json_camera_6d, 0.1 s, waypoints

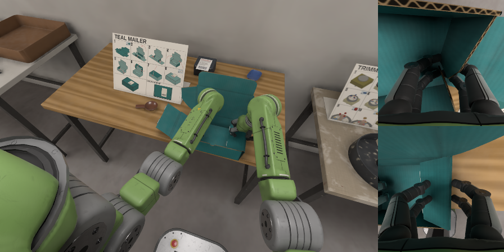R 231 29 773, 2 33 95, 96 25 -11, 40, tips 18 -28 147, 18 28 147, -18 29 147, -18 -28 147. L 22 25 859, -22 46 86, -93 -36 -5, 0, tips 18 8 147, 18 -6 145, -18 -6 145, -18 8 146. Base. Camera 1501, 0 -60 -80
{"right": {"position": [0.231, 0.029, 0.773], "rotation": [0.275, -0.911, 0.309, 0.961, 0.254, -0.108], "gripper": 0.040, "thumb": [0.018, -0.028, 0.147], "index": [0.018, 0.028, 0.147], "middle": [-0.018, 0.029, 0.147], "ring": [-0.018, -0.028, 0.147]}, "left": {"position": [0.022, 0.025, 0.859], "rotation": [-0.286, 0.811, -0.511, -0.932, -0.359, -0.048], "gripper": 0.000, "thumb": [0.018, 0.008, 0.147], "index": [0.018, -0.006, 0.145], "middle": [-0.018, -0.006, 0.145], "ring": [-0.018, 0.008, 0.146]}, "base": [0.000, 0.000, 0.000]}

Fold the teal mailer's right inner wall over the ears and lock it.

{"right": {"position": [0.231, 0.028, 0.775], "rotation": [0.276, -0.910, 0.310, 0.961, 0.255, -0.107], "gripper": 0.039, "thumb": [0.018, -0.028, 0.147], "index": [0.018, 0.027, 0.147], "middle": [-0.018, 0.026, 0.146], "ring": [-0.018, -0.027, 0.147]}, "left": {"position": [0.022, 0.034, 0.868], "rotation": [-0.287, 0.805, -0.519, -0.933, -0.359, -0.041], "gripper": 0.000, "thumb": [0.018, -0.007, 0.140], "index": [0.018, 0.008, 0.139], "middle": [-0.018, 0.008, 0.138], "ring": [-0.018, -0.009, 0.138]}, "base": [0.000, 0.000, 0.000]}
